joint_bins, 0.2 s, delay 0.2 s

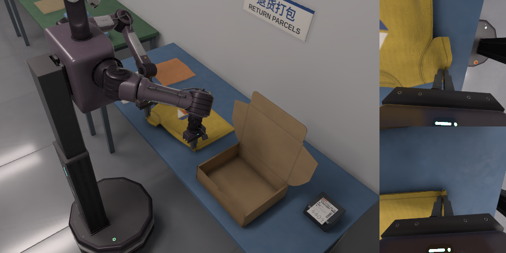R joints 80 47 -124 94 -49 -10 -135, 419 -262 827, 0 0 -100, -100 -1 0, 4. L joints 82 16 -125 104 -55 -16 85, 339 55 852, 0 0 -100, -100 -1 0, 4. Torso joints 848. Base. Camera -291 -1102 2042, 45 56 -70, 80 -60 4

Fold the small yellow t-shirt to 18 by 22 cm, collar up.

133 133 129 137 123 126 131 14 137 133 134 139 120 133 134 0 130 128 128 128
